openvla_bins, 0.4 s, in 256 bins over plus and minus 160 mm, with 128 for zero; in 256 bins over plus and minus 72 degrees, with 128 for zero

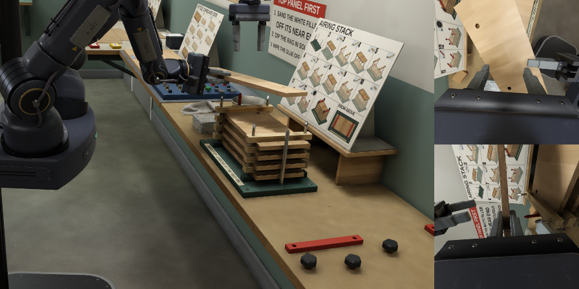R 24 -194 1519, 87 4 49, -19 95 25, 12. L 92 -283 1523, -1 97 23, -91 9 -41, 66. Base. Camera 606, 8 -93 -36

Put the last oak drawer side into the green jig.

151 139 92 120 158 145 0 128 128 128 128 128 128 153 128 128 128
